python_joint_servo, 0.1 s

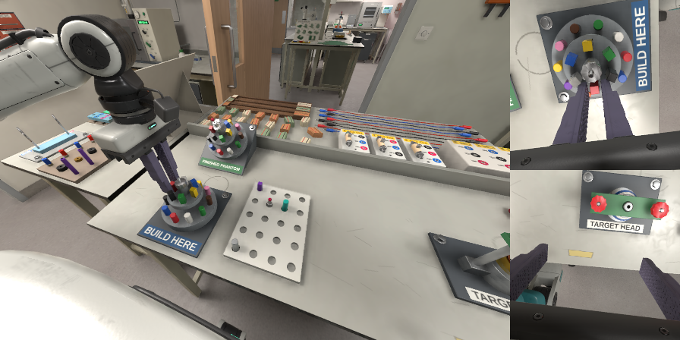R joints 132 67 -94 111 -60 116 -129, 337 -324 203, 0 0 -100, 0 -100 0, 128. L joints 107 75 -83 128 108 -105 -32, 324 308 89, 0 0 -100, -100 -5 0, 18. Torso joints 307. Base. Head 21 43. Camera 147 30 381, 68 27 -68, 36 -93 0
right.servo_j([2.299, 1.170, -1.634, 1.941, -1.053, 2.018, -2.259])
right.gripper.move(0.128)
left.servo_j([1.862, 1.305, -1.448, 2.229, 1.884, -1.837, -0.551])
left.gripper.move(0.018)
torso.move(0.307)
base.move(0.000, 0.000, 0.000)
head.move(0.372, 0.751)

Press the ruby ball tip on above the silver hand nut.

left.servo_j([1.877, 1.295, -1.433, 2.216, 1.905, -1.859, -0.547])
left.gripper.move(0.025)
